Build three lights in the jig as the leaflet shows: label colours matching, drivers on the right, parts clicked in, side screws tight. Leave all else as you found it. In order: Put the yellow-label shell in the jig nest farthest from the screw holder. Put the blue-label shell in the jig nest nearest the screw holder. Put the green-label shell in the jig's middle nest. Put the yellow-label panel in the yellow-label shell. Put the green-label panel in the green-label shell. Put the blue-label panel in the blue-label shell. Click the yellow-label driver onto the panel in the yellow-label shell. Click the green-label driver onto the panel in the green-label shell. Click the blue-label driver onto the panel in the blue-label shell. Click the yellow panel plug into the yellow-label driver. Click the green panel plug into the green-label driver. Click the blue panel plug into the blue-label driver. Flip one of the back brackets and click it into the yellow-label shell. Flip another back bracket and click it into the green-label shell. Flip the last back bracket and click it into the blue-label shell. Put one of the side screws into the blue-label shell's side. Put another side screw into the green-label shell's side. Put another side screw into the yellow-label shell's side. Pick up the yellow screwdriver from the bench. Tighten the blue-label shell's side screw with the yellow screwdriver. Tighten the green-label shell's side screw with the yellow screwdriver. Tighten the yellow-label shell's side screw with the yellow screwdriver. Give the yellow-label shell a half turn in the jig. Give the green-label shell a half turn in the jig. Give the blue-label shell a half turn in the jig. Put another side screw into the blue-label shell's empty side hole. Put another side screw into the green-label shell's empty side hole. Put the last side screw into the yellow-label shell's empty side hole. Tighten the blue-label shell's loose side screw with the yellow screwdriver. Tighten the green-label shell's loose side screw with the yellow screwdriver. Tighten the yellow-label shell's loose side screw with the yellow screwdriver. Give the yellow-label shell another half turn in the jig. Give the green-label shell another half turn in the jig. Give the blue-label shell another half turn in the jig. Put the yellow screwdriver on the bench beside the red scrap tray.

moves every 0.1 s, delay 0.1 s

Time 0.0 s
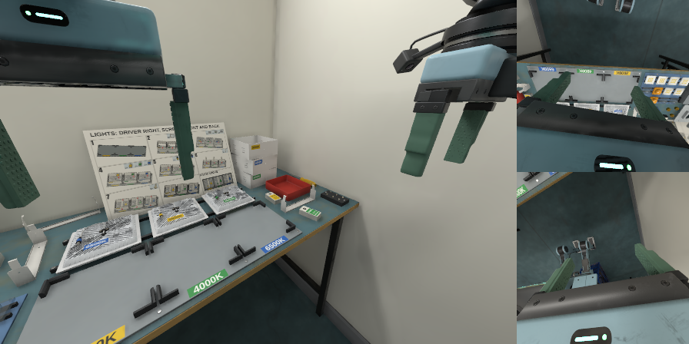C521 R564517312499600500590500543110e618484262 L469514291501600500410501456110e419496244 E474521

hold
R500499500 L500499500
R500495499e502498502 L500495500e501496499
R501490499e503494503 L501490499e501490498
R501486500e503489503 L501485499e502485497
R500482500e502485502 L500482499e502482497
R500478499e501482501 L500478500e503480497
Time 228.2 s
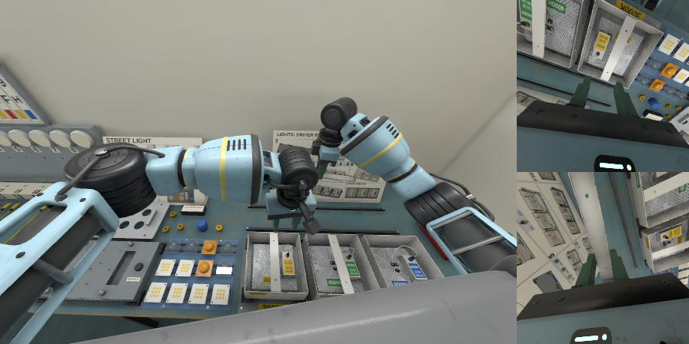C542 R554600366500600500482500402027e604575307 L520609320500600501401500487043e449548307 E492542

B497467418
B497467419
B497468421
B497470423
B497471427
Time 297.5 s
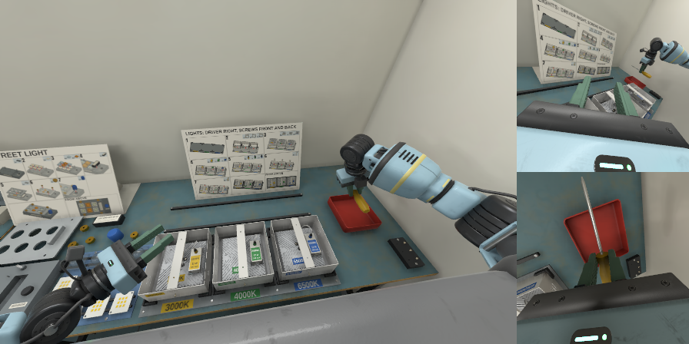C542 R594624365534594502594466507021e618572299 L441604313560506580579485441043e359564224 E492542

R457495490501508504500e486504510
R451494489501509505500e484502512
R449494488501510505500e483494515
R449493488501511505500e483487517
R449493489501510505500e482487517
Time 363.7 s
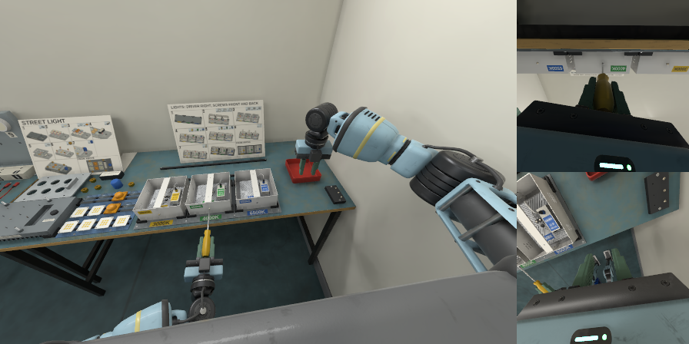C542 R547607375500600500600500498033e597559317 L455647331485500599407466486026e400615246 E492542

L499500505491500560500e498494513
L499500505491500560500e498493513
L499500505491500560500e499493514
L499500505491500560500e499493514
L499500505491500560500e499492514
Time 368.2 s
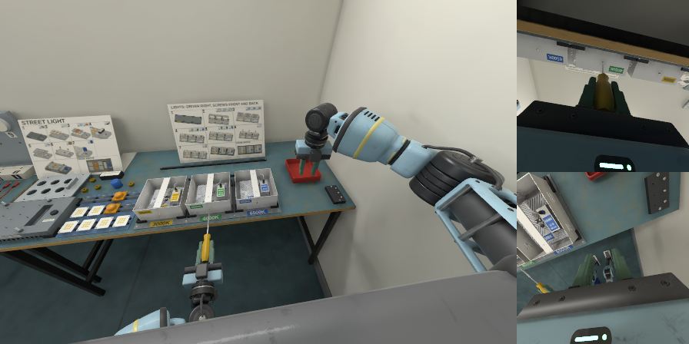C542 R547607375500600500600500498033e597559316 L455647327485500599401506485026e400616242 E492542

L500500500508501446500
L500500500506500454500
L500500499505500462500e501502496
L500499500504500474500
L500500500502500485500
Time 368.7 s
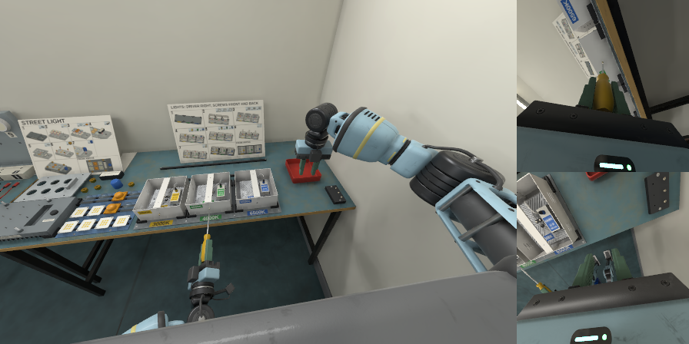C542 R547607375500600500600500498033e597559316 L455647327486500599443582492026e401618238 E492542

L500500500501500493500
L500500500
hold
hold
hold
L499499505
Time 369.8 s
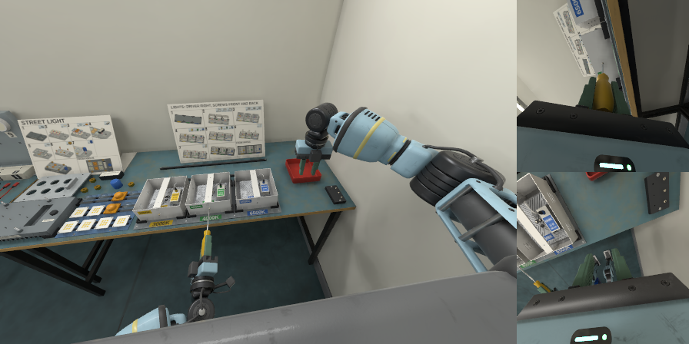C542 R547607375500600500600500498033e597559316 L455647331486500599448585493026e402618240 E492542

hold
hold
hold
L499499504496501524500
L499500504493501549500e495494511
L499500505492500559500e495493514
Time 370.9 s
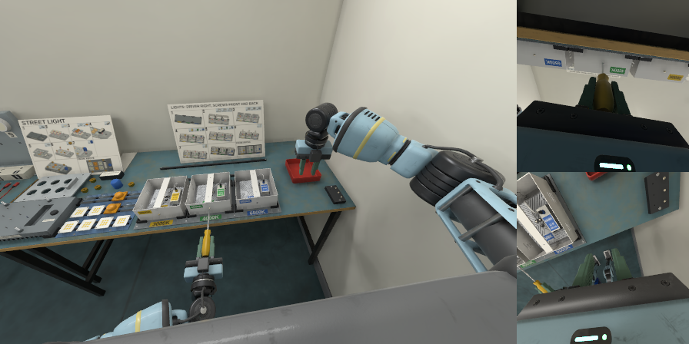C542 R547607375500600500600500498033e597559317 L455647331485500599407467486026e400615247 E492542

L499500505491500561500e497493513
L499500505491500561500e497493513
L499500505491500560500e498493514
L499500505491500560500e498492514
L499500505491500560500e499492514
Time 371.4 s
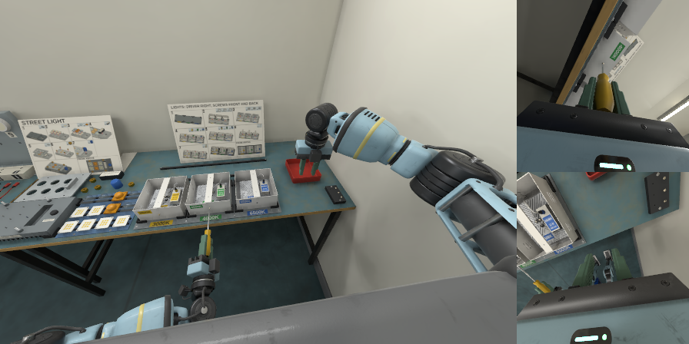C542 R547607375500600500600500498033e597559317 L455647332485500599489401498026e399611254 E492542

L499500505491500560500e499492514
L499500504491500560500e499492515
L499500504491500560500e500491515
L499500504491500561500e500491515
L499499504491500561500e500490515
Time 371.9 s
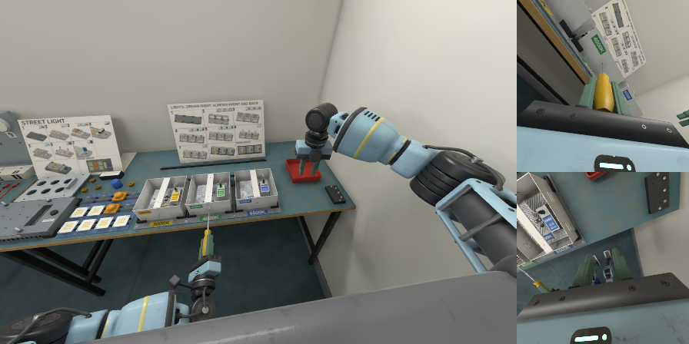C542 R547607375500600500600500498033e597559317 L455647331484500599577437512026e400609259 E492542

L499500504492501560500e501490516
L499500504492501560500e501489516
L499499504492500560500e502489517
L500499504491500560500e503489517
L499499504491500560500e504488518
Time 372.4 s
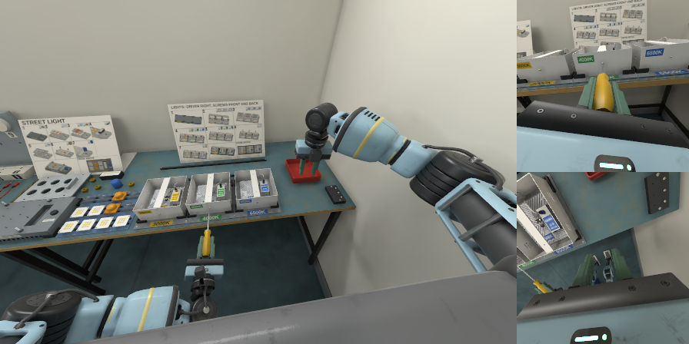C542 R547607375500600500600500498033e597559317 L454647332485500599584552513026e401603269 E492542

L499500504492501561500e505487518
L499500504492501561500e506487518
L500499504492500556500e506488517
L500499500495500536500e502494508
L501500496499501510500e497502495
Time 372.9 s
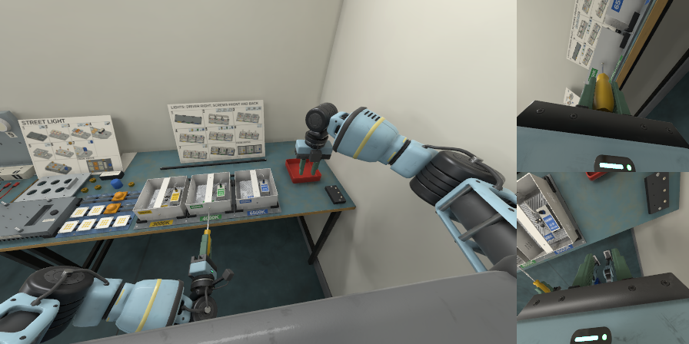C542 R547607375500600500600500498033e597559317 L454647332485500599496600499026e404598276 E492542

L501501490503501480500e492511483
L502501486506500456500e492515478
L502501490507500446500e494513480
L501499497508500445500e495510484
L500500500508500445500
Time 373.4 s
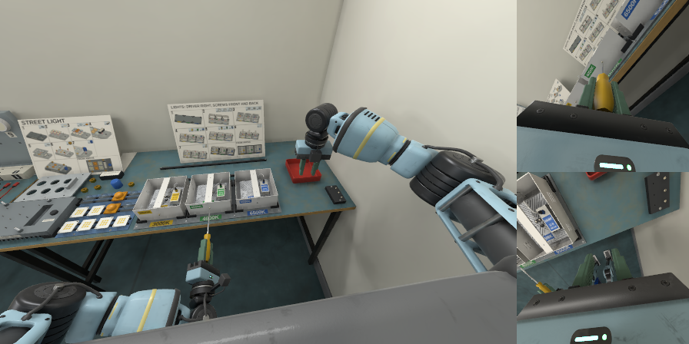C542 R547607375500600500600500498033e597559317 L455647327486500599544590506026e401603269 E492542

L499501500508500445500
L499499500508500444500e498507487
L500500499508500444500
L500500500508500444500
L500500500508500445500e499506488
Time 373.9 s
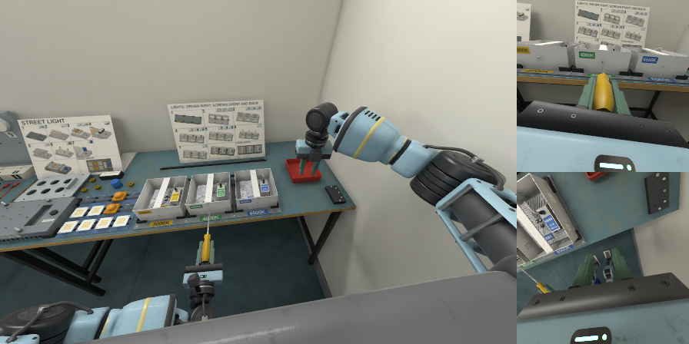C542 R547607375500600500600500498033e597559316 L455647327485500599599506515026e399608260 E492542

L500500500508500445500
L500500500508500444500
L500500499508500444500e499505489
L500499500508500445500
L500500500508500445500
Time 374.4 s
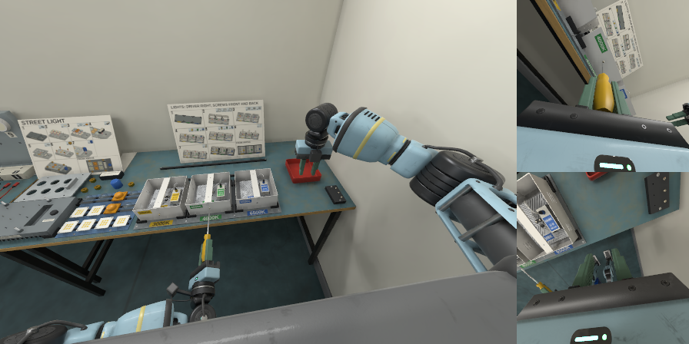C542 R547607375500600500600500498033e597559316 L455647327485500599554416508026e399611253 E492542

L500501499507500444500e500505490
L500500500508501444500
L500499501508500444500
L500500500508500445500e501504490
L500499499508500445500
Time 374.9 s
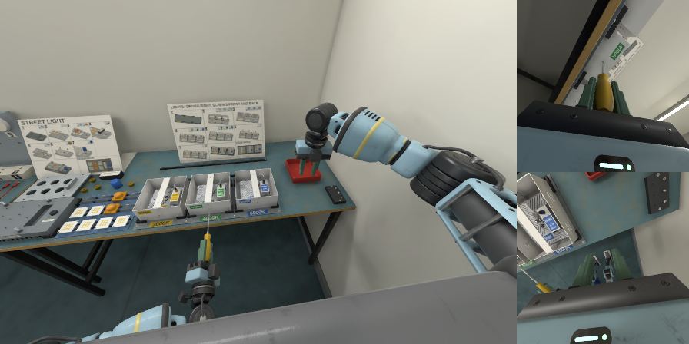C542 R547607375500600500600500498033e597559316 L455647327485501599454411494026e399614247 E492542

L500500500508500444500e501503491
L500501500508500444500
L500500500508501445500e501503492
L500500499508501444500
L500499500508500444500e501503492
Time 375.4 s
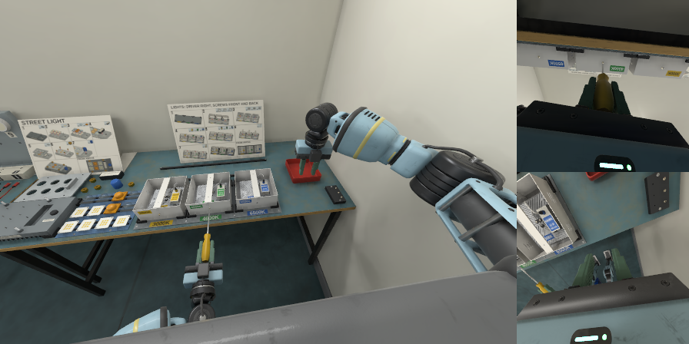C542 R547607375500600500600500498033e597559316 L455648327486500599401506486026e400616241 E492542

L500500500507500446500
L500500500507500453500
L500500500506500462500e502502495
L500499500504500475500
L500500500502500485500
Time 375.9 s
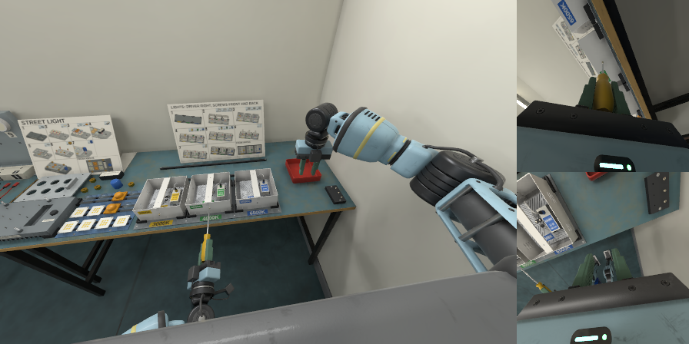C542 R547607375500600500600500498033e597559316 L455647327486500599441580492026e402618238 E492542

L500501500501500493500
L500500500
hold
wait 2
L499499505
L498499510
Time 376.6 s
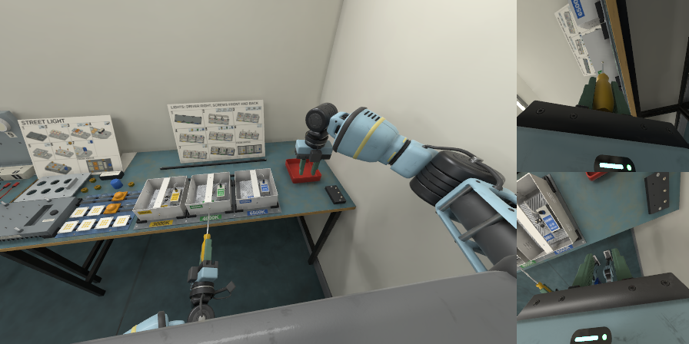C542 R547607375500600500600500498033e597559316 L455647327486500599448585493026e402618238 E492542

L498499510
L499500507
L500500506
L500499506
L499499505
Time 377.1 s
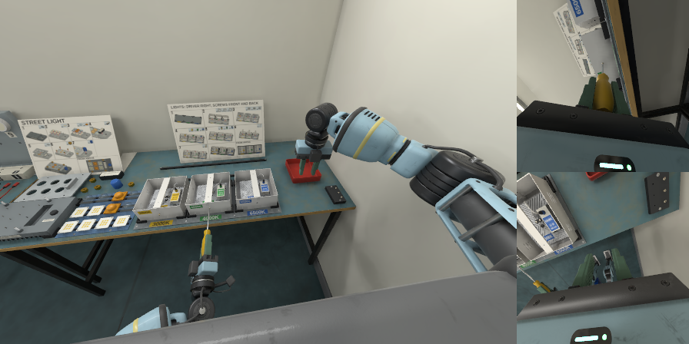C542 R547607375500600500600500498033e597559316 L455647331485500599448585493026e402618240 E492542

hold
hold
L499500504496500524500e497496508
L499500504493500549500e495494512
L499500505491501559500e495494512
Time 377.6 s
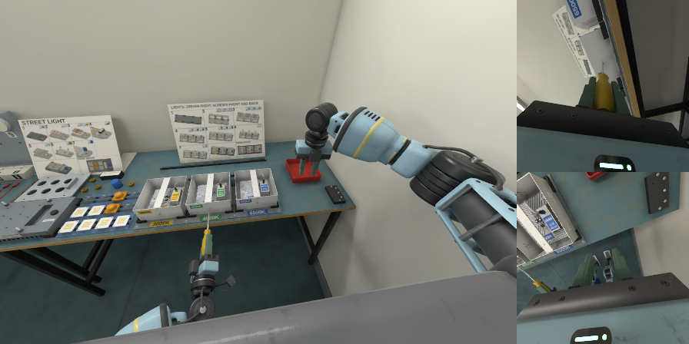C542 R547607375500600500600500498033e597559317 L455647332485500599437577491026e402618241 E492542

L499500505491501560500e496495511
L499500505491500560500e497494512
L499500505491500560500e497494513
L499500505491500560500e497494513
L499500505491500560500e497494513
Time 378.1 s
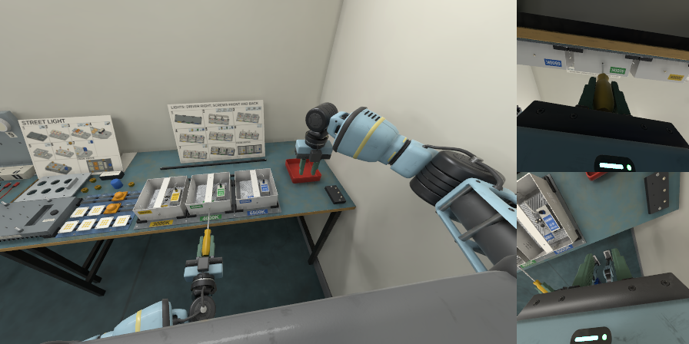C542 R547607375500600500600500498033e597559317 L455647332485500599407467486026e400615248 E492542

L499500505491500560500e498493513
L499500505491500560500e498493513
L499500505491500560500e498493514
L499500505491500561500e498493514
L499499505491500561500e499492514
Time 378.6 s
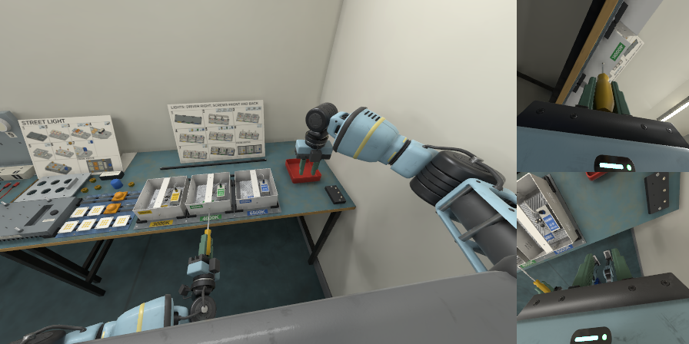C542 R547607375500600500600500498033e597559317 L455647332485500599488401498026e399611254 E492542

L499499504491500560500e499491514
L499499504492500560500e499491515
L499500505492501560500e500492515
L499500505492500561500e500491515
L499499505492500561500e501490516
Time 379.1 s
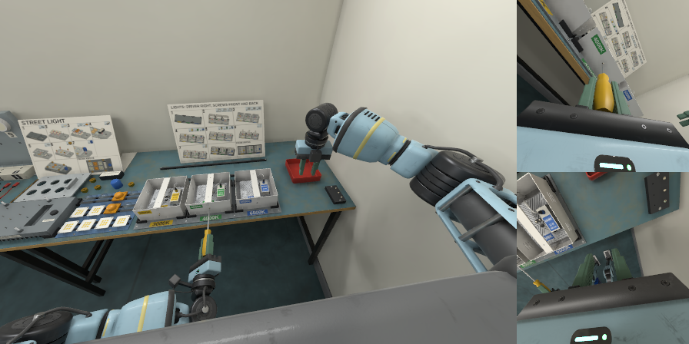C542 R547607375500600500600500498033e597559317 L454647332485500599577437512026e399608259 E492542

L499499504492500560500e501489516
L499499504491500560500e501489517
L500499504492500560500e502489517
L499499504492501561500e503489517
L499499504491501561500e504487517
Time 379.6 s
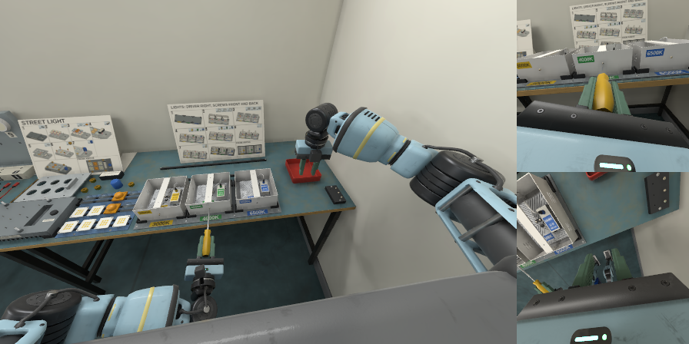C542 R547607375500600500600500498033e597559317 L454647332485499599584553513026e401603269 E492542

L500499504492501560500e505487518
L500500504492500560500e507488519
L500500504492501556500
L500499500495501536500
L501499496498501510500e497502495
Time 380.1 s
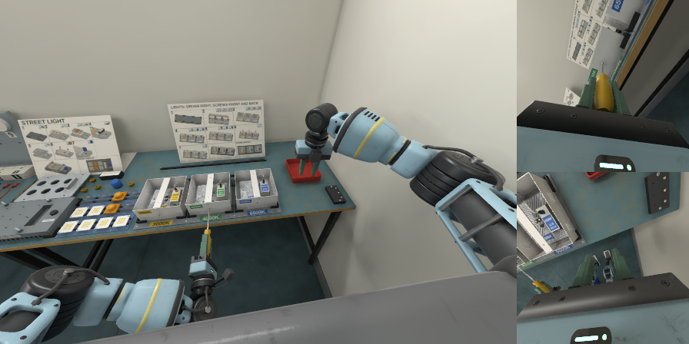C542 R547607375500600500600500498033e597559316 L454647332485500599503600501026e404598276 E492542

L502501490503500480500e493512482
L502501486506500457500e493516478
L502501490508500447500e494513480
L500500497508500444500e495510483
L500500500508500444500
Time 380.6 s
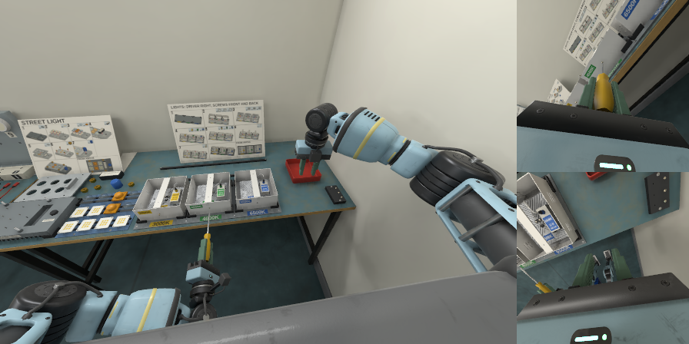C542 R547607375500600500600500498033e597559317 L455647328485500599544590506026e401603269 E492542

L500500500508500445500
L500499500508500445500e497508487
L500499500508500444500
L500500500508500445500e498506488
L499500500508500445500
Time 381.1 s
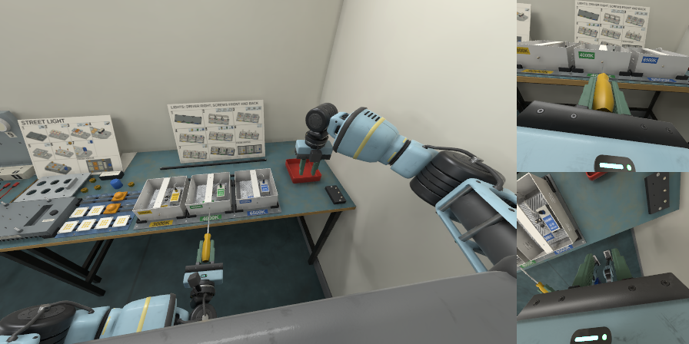C542 R547607375500600500600500498033e597559316 L455647327485500599599495515026e399608259 E492542

L499500500508500444500
L500501499508500444500e500506488
L500500499508500444500
L500500500508500445500e500505490
L500500500508500445500
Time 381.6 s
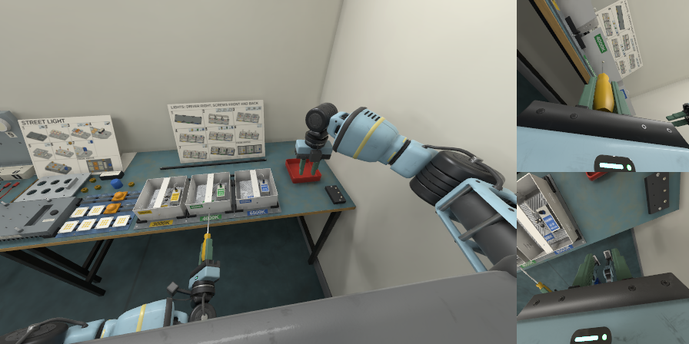C542 R547607375500600500600500498033e597559317 L455647328485500599545411507026e399612253 E492542

L500500500508500444500
L500500500508500444500e500504490
L500500500508501444500
L500499500508501445500
L500500499508500445500e501504491
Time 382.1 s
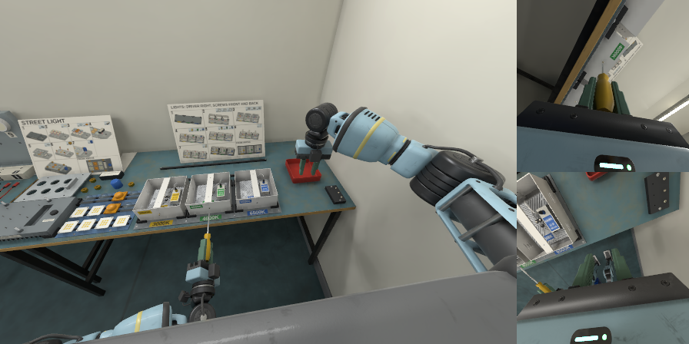C542 R547607375500600500600500498033e597559316 L455647328485500599454411493026e399614248 E492542

L500500500508500445500
L500500500507500445500
L500500500507500444500e501503492
L500500500508500444500
L500499500509500444500
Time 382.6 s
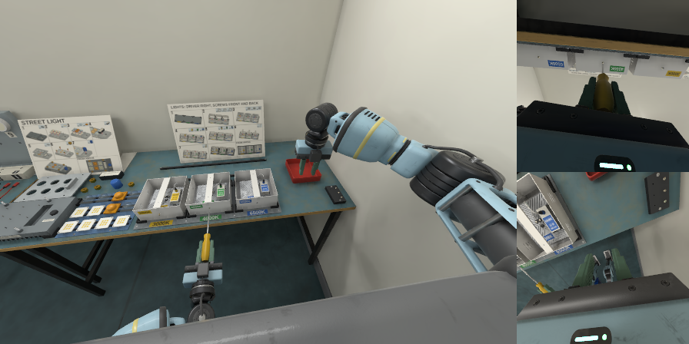C542 R547607375500600500600500498033e597559316 L455647327485501599401496485026e400616243 E492542

L500500499508500446500e502503492
L500500500507501454500
L500500500505500463500
L500500500503500474500
L501499500502500484500
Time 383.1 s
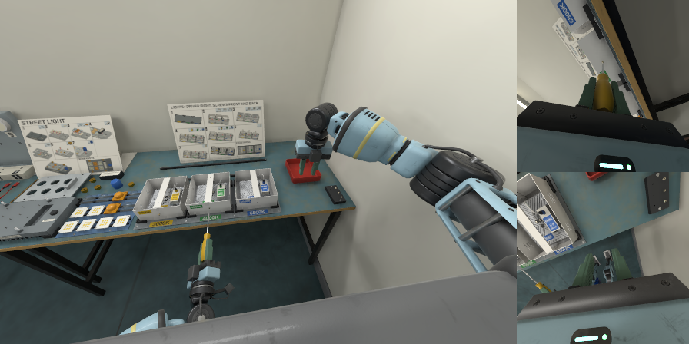C542 R547607375500600500600500498033e597559316 L455647327486500599440580491026e402618238 E492542

L500499500502500493500
L500500500501500498500
hold
hold
hold
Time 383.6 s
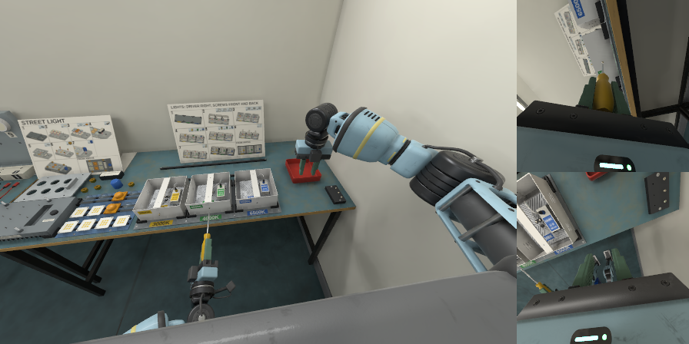C542 R547607375500600500600500498033e597559316 L455647328486500599448585493026e402618238 E492542

L499500505
L498500510e500498508
L498500510
L499500507
L499500506
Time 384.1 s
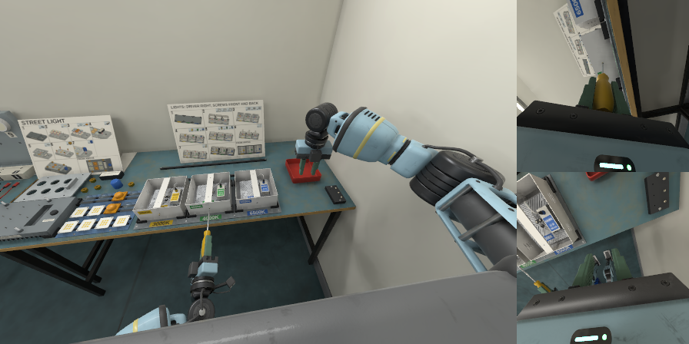C542 R547607375500600500600500498033e597559316 L455648331486500599448585493026e402618240 E492542

L499500506
L499500505
hold
hold
L499499504496500524500
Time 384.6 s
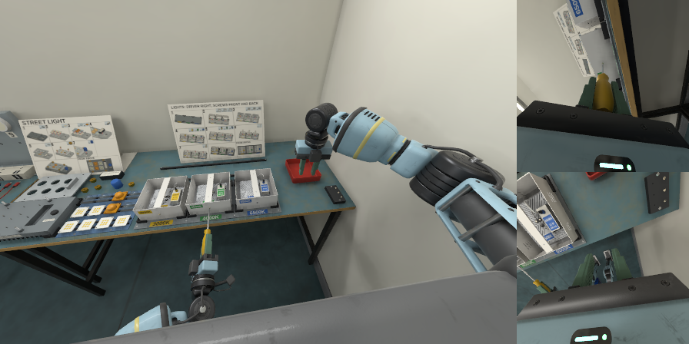C542 R547607375500600500600500498033e597559317 L454648332486499599448585493026e402618241 E492542

L500499505493500548500e496495510
L500499505491500558500e495494513
L499499505491500559500e495494513
L499500505491501559500e495494512
L499500505491501559500e496493512
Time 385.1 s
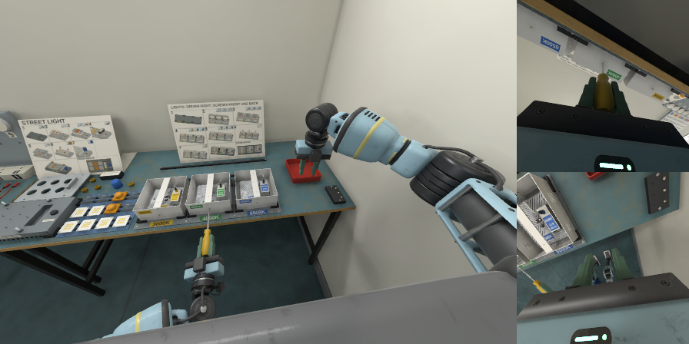C542 R547607375500600500600500498033e597559317 L455647332485500599402513485026e401616244 E492542

L499500505491501559500e497493512
L499500505491501560500e497493513
L500500505491500560500e498494513
L500500505491500559500e498494513
L499500505491500559500e498493514
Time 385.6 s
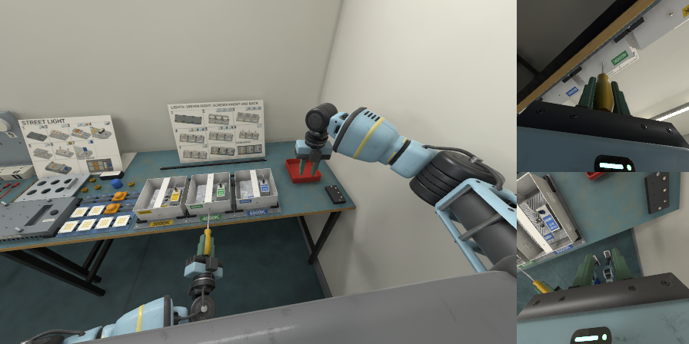C542 R547607375500600500600500498033e597559317 L455647332484500599445417491026e400613250 E492542

L499500504491501559500e498492514
L499500504491500559500e499492514
L500500504491500559500e500492514
L499500503492500559500e500493514
L499500503491500559500
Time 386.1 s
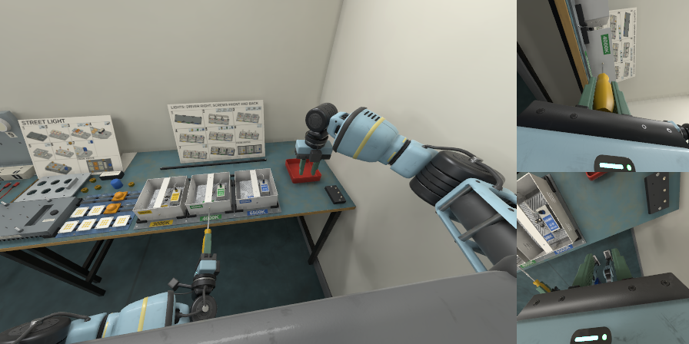C542 R547607375500600500600500498033e597559317 L454647332484500599548413508026e399610257 E492542

L499500503491500560500
L499500503491500560500e501490516
L499500503492500560500
L499500502492500557500
L499500499495500538500
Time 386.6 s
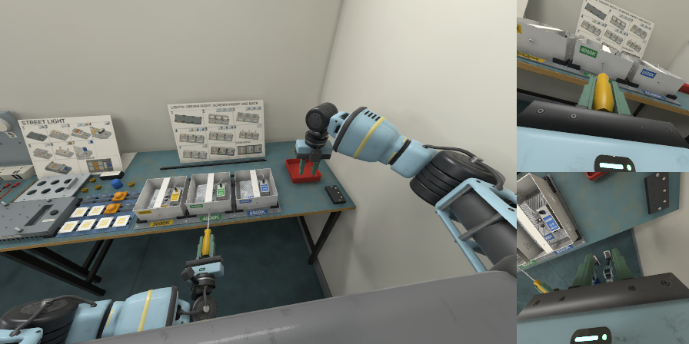C542 R547607375500600500600500498033e597559317 L454647332485499599599502515026e400606264 E492542

L501499494498500514500
L502501487e500501499
L502503484
L501502489
hold
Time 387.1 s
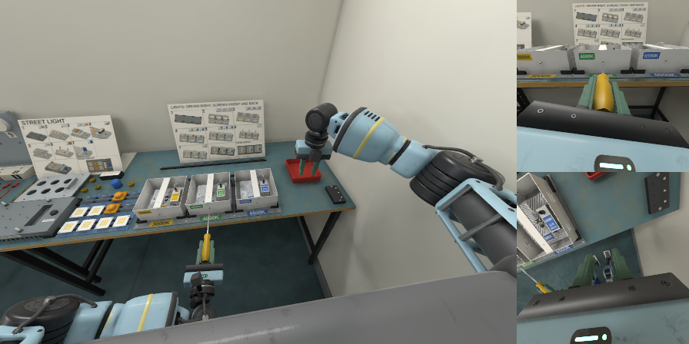C542 R547607375500600500600500498033e597559316 L455648327485500599596525515026e400605264 E492542

hold
hold
L494500493
L486500486
L474500484
L463499485500500501500
